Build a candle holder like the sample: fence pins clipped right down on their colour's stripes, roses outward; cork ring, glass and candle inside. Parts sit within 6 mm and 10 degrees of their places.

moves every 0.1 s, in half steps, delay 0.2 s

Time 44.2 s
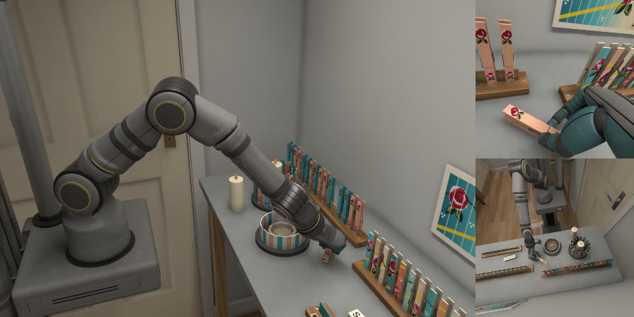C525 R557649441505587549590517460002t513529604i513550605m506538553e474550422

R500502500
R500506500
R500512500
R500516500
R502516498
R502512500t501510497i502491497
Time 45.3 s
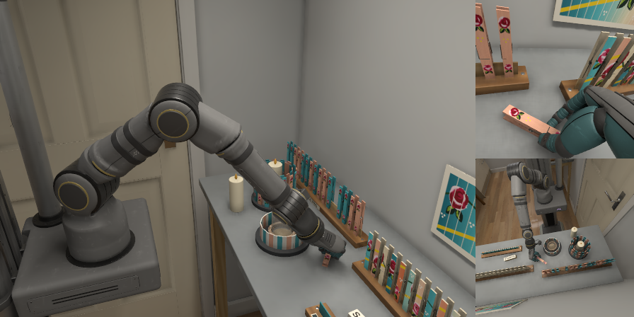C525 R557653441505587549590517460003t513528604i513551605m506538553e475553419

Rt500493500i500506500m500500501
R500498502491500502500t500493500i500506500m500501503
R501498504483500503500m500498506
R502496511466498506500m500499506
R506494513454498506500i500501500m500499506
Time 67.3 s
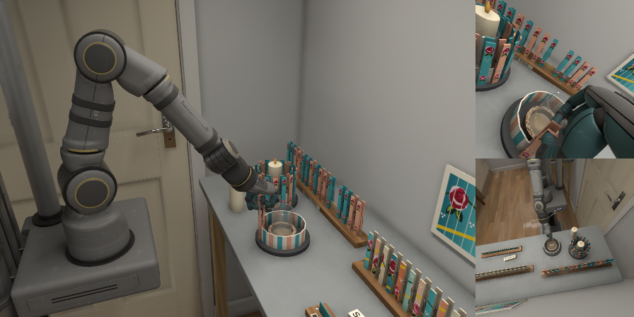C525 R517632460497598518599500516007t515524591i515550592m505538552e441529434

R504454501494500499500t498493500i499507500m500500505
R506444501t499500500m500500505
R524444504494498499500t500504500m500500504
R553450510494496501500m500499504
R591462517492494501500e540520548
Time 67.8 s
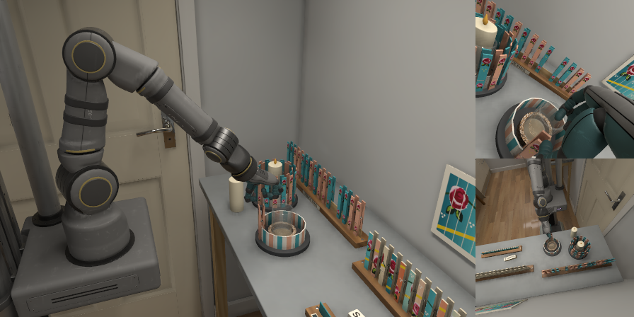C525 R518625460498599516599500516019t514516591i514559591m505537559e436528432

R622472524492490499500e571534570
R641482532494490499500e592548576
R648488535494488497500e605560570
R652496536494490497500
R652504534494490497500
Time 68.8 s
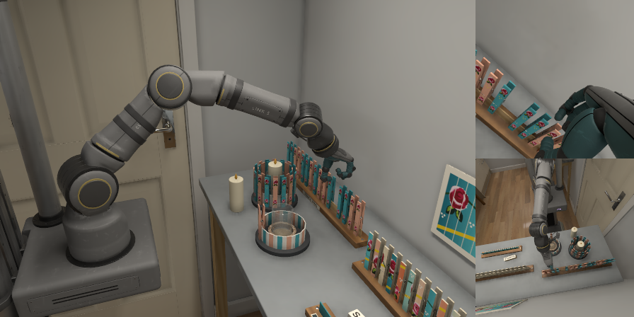C525 R568619471497600505596501529016t514519590i514559592m505536562e467550452

R518548503495498495500
R506546501494500497500t500503500i500497500
R502542500494500497500t500502500i501497499
R500534498t500499500i500499500
Rt500501499i500498499
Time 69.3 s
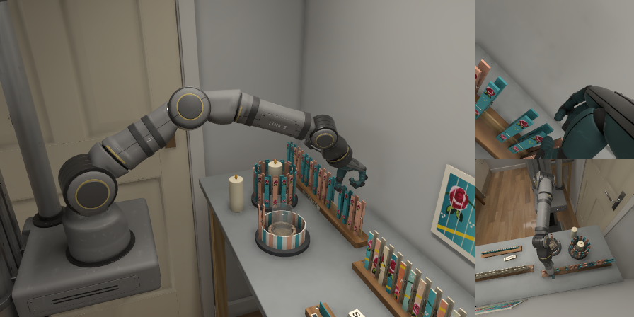C525 R575628473499600502595500531014t514521590i514558592m505536562e476562452

R500508498498500500500t500506498i501493498m500500498
Rt500500501i500499500m500501500
Rt500500501i500502501m500500501
Rt500498501
Rt500501500i500498501
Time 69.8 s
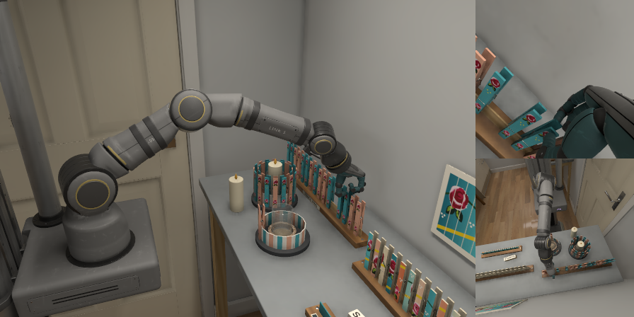C525 R575631473500600500595500531009t514523590i515554590m505537561e477563453

R498500498t500505500i500495500
hold
Ri501495500
Ri500499500
Rt500498499i500498499
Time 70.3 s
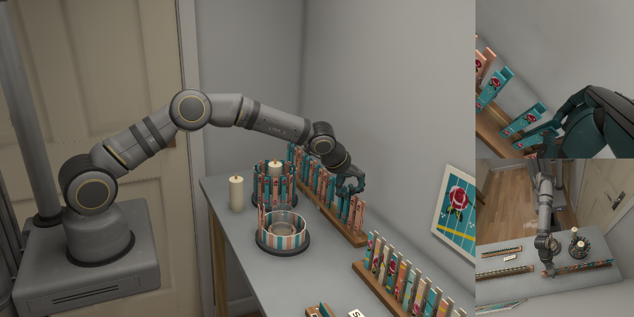C525 R575631473500600500595500531005t514526591i515552592m505536563e476563453

Rt501504497i501493496m500500498
Rt501510495i502488494m500500497
Rt502512494i503487493
Rm500500497
Rt502513494i503487493m500500497
Rt501513494i503487493
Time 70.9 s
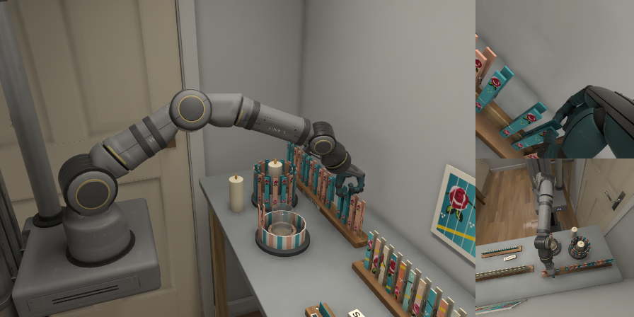C525 R575631473500600500595500531003t515527589i515550591m505536560e476563453

Rt501513494m500500497
hold
Rt501514493i503486492m500500497
hold
hold
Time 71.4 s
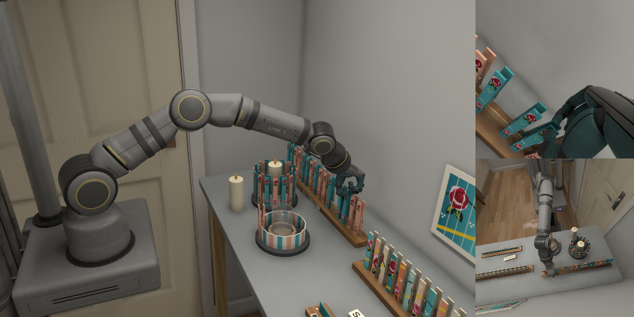C525 R575631473500600500595500531001t515528590i515548591m505536555e476563453

Rm500501499
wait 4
R498500500
hold
hold
hold
R500482498
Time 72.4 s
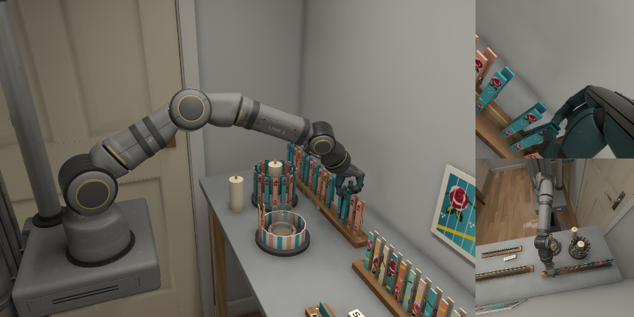C525 R575631473500600500595500531001t515529590i515547592m505537553e476563453

R500462498
R500432498
R494418497
R471428491500496500500
R447450478500492500500
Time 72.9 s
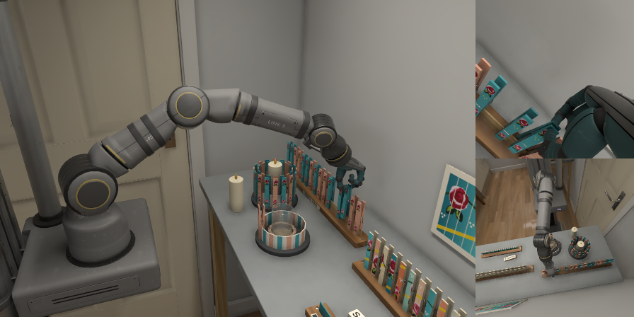C525 R575625473500600500595500531001t515529590i515547592m505537553e475561453

R420466459500488500500e435414478
R406470438500486500500e426408462
R404456413500484500500e423410445
R408442394500482502500
R405438385500482502500
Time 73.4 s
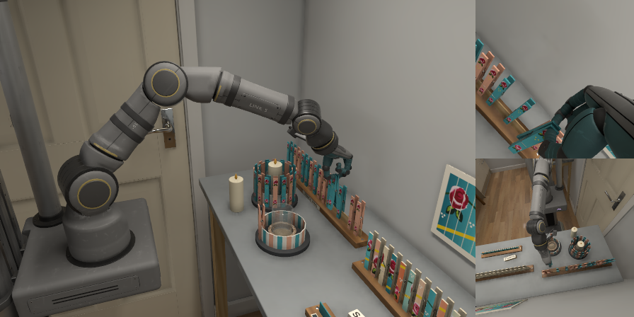C525 R562615466501600500593499537001t515529590i515547592m505537553e466547450

R394448389500484502500
R377468406500488502500
R363490426500490502500
R369514458500492502500
R388534488500492502500
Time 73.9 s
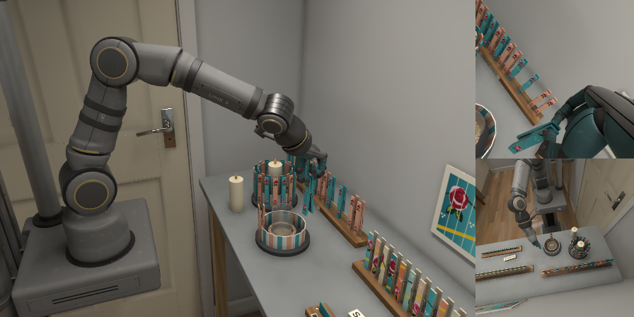C525 R541605445501600500588499547001t515529590i515547592m505537553e448532435

R416554525500494502500
R442568552500494502500
R465568559500494502500
R483556550
R493534529
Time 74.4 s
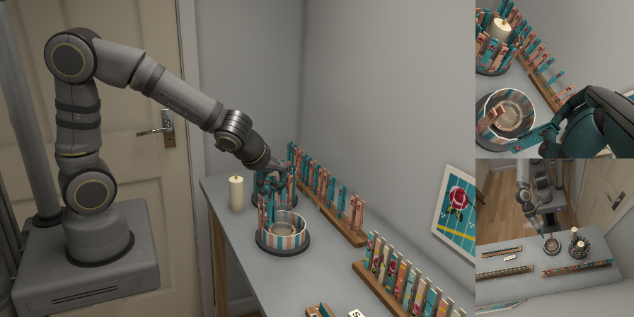C525 R521613446501600500586499551001t515529590i515547592m505537553e432528427

R497516516
hold
R502500500
hold
hold
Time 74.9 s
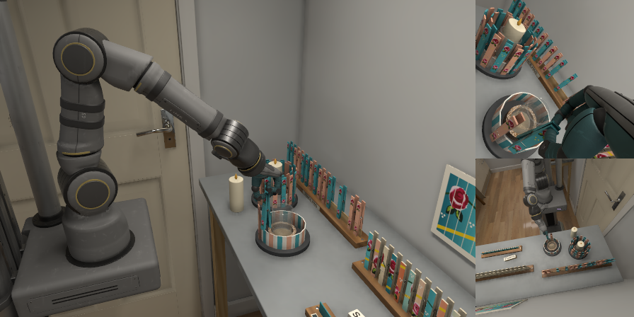C525 R519619452500600500585500552001t515529590i515547592m505537553e434528429

R500504502
R495510505
R494520509
R494528509
R499538508
R499546504
R502546502
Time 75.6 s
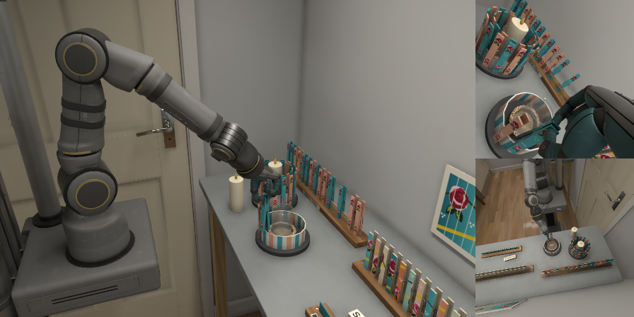C525 R519622453500600500585500552001t515529590i515547592m505537553e436528430

R502540500
R502530500
R500520498
hold
hold
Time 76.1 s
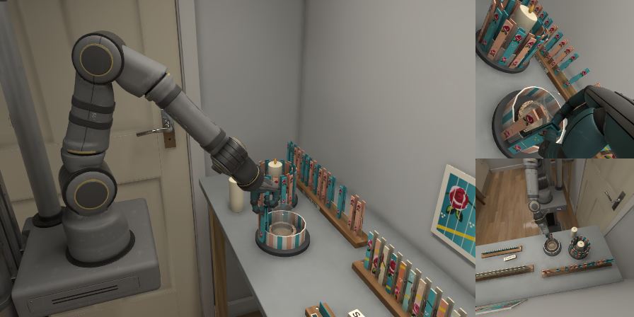C525 R519630454500600500585500552001t515529590i515547592m505537553e441530433

R500502500
hold
hold
hold
Rt500507497i501493496
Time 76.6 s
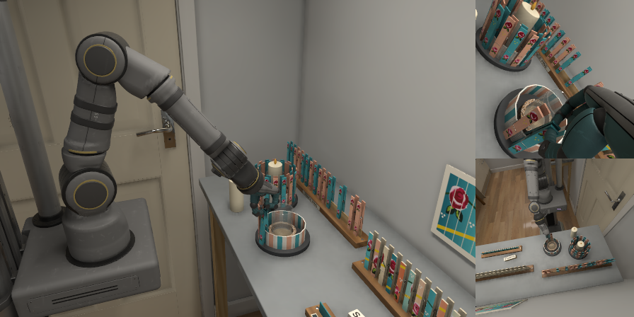C525 R518632454500600500585500552001t515529590i515547592m505537553e442530433

Rt500500499i500499500
Rt500499500i500501500
Rt500500499i500500499
Rt500499499i500500498
R500496498t500498500i500501499
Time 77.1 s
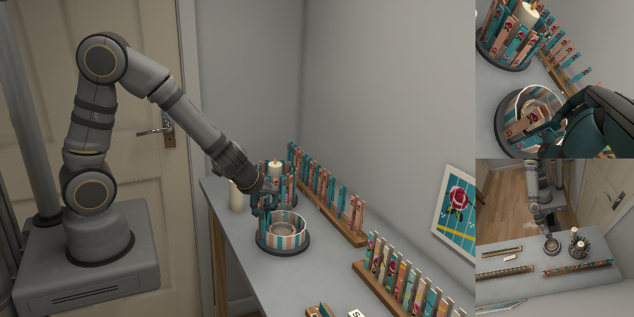C525 R519632454500600500585500552005t514526591i515551593m505537553e442530433

R502484498t500493501i499508499m500499503
R502466500t500492500i499510499m500499506
R501438506500504500500t500496500i499508499m500499506
R503418517500510500500i500502500m500500505
R512410535500518500500m500501504
R529414552500526500500
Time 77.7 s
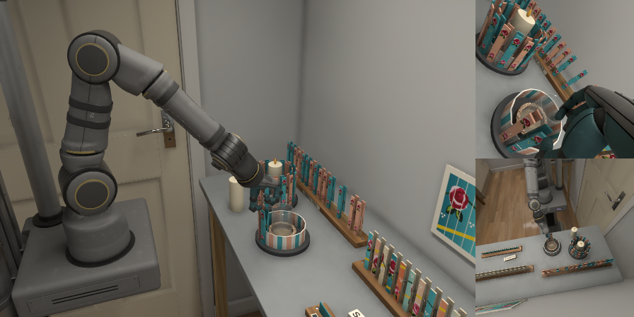C525 R518626454500600500586500552017t514519591i514561591m505536559e439529432

R557432567500530500500
R586450577500530500500
R614472576500526500500
R631492571500520500500
R643510561
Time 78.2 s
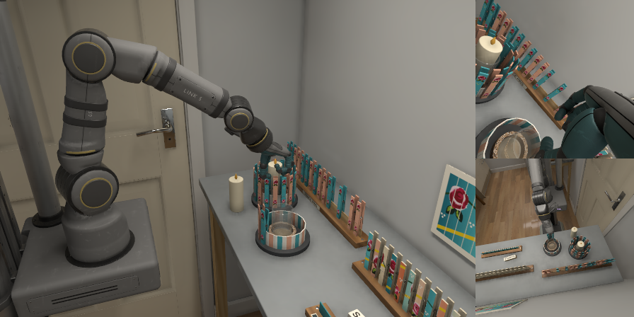C525 R528611466500600500593500536016t514519591i514559592m505537562e436529433

R648524549
R650538538
R646550527502498498500
R627562517
R600570508
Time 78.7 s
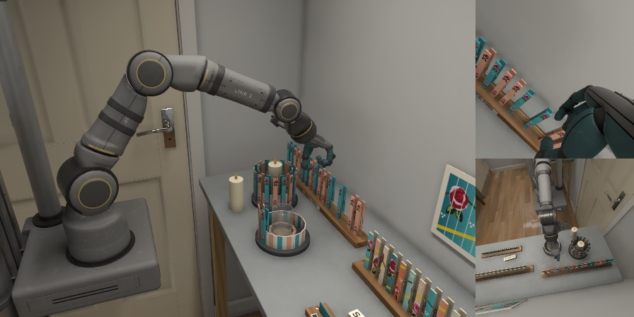C525 R557614477499600499595501530016t514519591i514559592m505537562e458541448

R565568502
R535562498t500502500i500497500
R513552496t500502499i500498499
R502542498t500506498i501494498m500500498
R500528498t500500499i500499500m500499500
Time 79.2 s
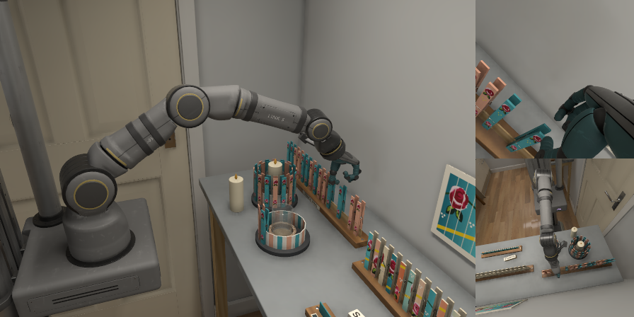C525 R573627479499600500595501531015t514520591i514558592m505537562e475559450

Rt500503499i501496499m500500499
Rt500499501i500502501m500500501
hold
hold
R498498498t500502500i500498500
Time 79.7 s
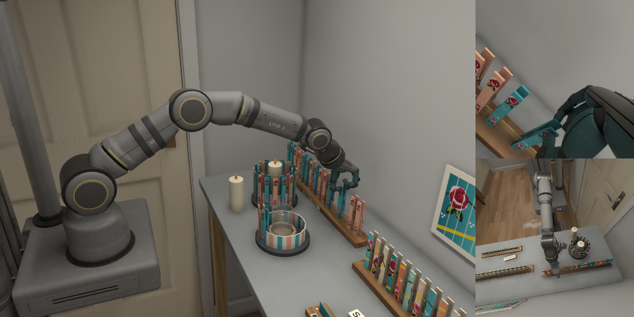C525 R573631479500600500595500531010t514523590i515555591m505537562e477561450

R498498498500498500500t500504500i500495500
Rt500504500
Rt500503500i500495500
Rt500502500i500495500
Ri500501500
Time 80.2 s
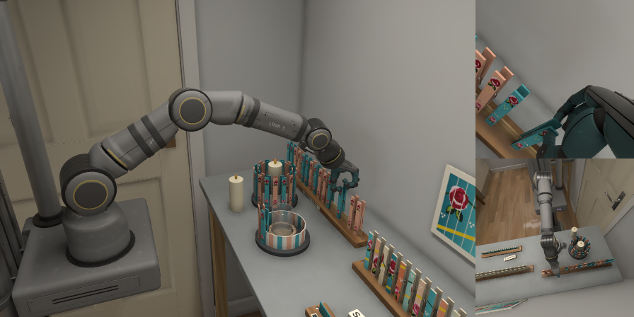C525 R573631479500600500595500531006t514526590i515552592m505537562e477561450

Rt501502498i501496497m500500499
Rt501508496i502491495m500500497
Rt502512493i503486492
Rt501511494i502487493m500500497
Rt501513494i503486493m500500497
Rt501513494
Rt502513494m500500497
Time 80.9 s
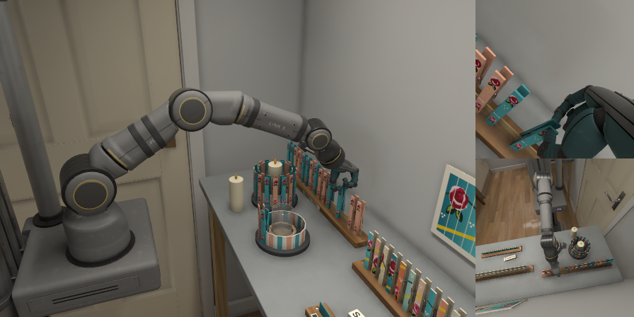C525 R573631479500600500595500531002t515528589i519549591m505537559e477561450

Rt502514493i502487493
hold
Rt502514493m500500498
hold
hold
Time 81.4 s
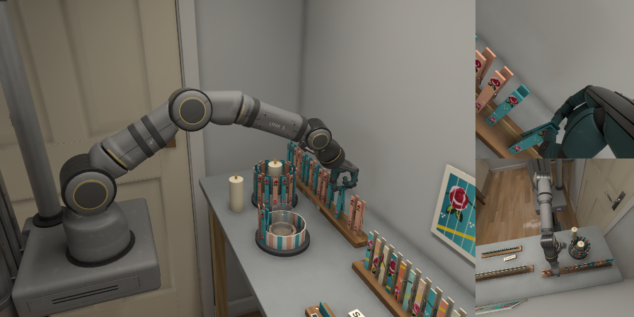C525 R573631479500600500595500531001t515529590i516547591m505537555e477561450

Rt502514492m500501499
R500492500
R500476500500502500500
R500452500
R500428498
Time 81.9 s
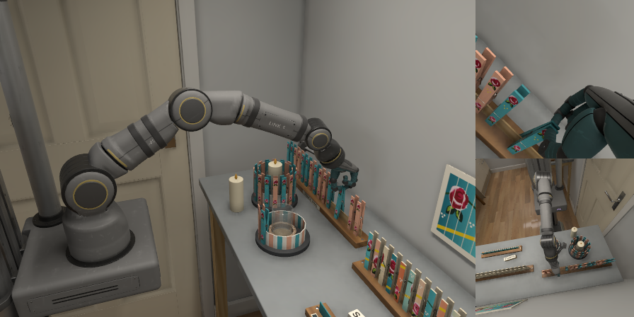C525 R573631479500600500595500531001t515529590i516547591m505538553e477561450

R491416496500502500500e477468504
R475418491500504500500
R446426486500510500500
R414428480500516500500
R385428483500520500500
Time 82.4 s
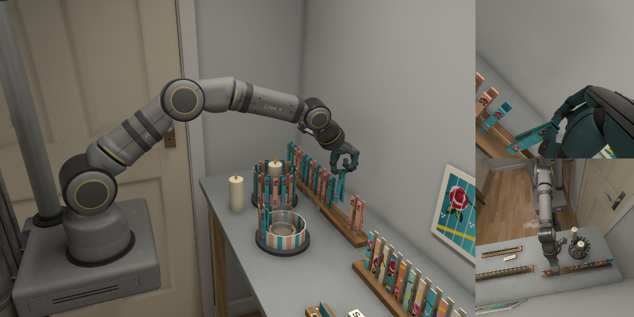C525 R571617479500600500596500529001t515529590i516547592m505538553e473556450

R367430492500524500500
R355442502500526502500
R351456513500530502500
R349480515500534502500
R353504514500536502500
